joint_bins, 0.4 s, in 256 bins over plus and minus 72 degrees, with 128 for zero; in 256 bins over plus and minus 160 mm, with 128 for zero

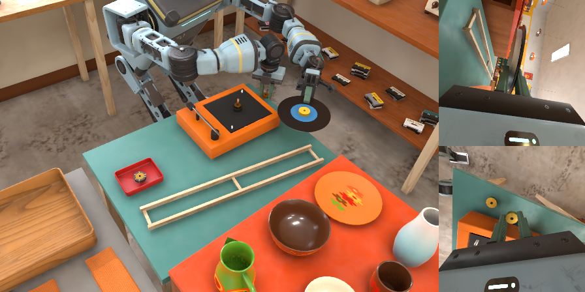R joints 128 14 -88 75 -86 93 -50, 582 -43 53, 0 1 -100, 93 37 0, 23. L joints 117 9 -93 45 11 28 -15, 764 -73 132, 43 -90 -1, 1 0 100, 13. Torso joints 300. Camera 1231 -1097 1030, -44 54 -72, 75 66 3

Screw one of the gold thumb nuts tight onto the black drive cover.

133 131 133 132 132 136 90 1 128 128 128 128 128 128 128 0 128
